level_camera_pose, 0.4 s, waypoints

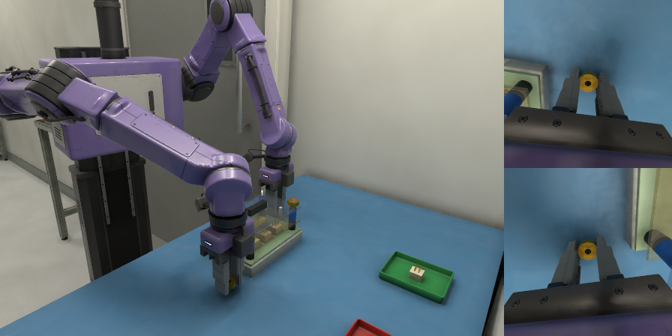R -38 432 542, 0 100 1, 64 0 77, 27. L 70 433 855, 0 100 0, 64 0 77, 26. Base. Camera 457, 0 35 94, 100 -1 0
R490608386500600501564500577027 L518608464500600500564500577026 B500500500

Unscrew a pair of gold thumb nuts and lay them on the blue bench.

R490610386500600500564500577000 L517611464500600500564500577000
